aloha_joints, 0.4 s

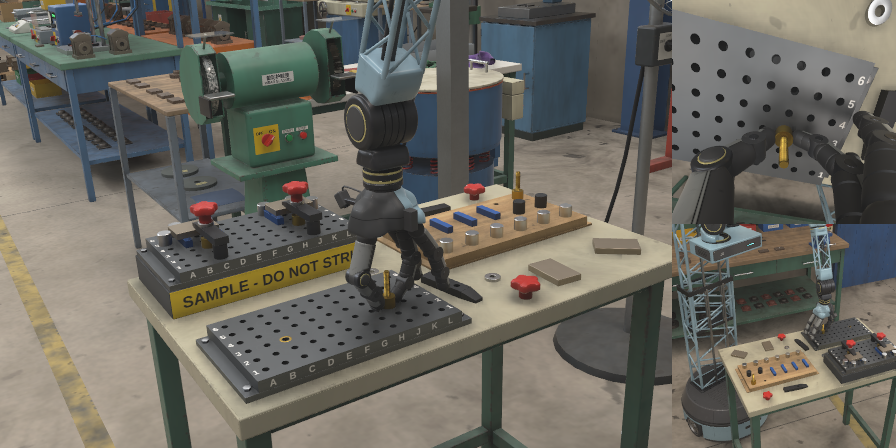R joints -45 72 -21 98 62 22 79, 609 298 46, 0 0 -100, -19 -98 0, 17, tips 0 -22 175, 30 94 177, 0 19 177, -30 95 176. Torso joints 839. Camera -29 1169 570, 60 -72 -35, -78 -63 -6
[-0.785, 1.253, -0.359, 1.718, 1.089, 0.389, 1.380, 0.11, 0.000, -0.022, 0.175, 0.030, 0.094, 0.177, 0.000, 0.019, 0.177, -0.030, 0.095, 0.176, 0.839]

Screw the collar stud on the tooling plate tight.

[-0.885, 1.295, -0.486, 1.718, 1.266, 0.490, 2.041, 0.01, 0.000, 0.007, 0.161, 0.030, 0.094, 0.177, 0.000, -0.025, 0.152, -0.030, 0.095, 0.176, 0.841]
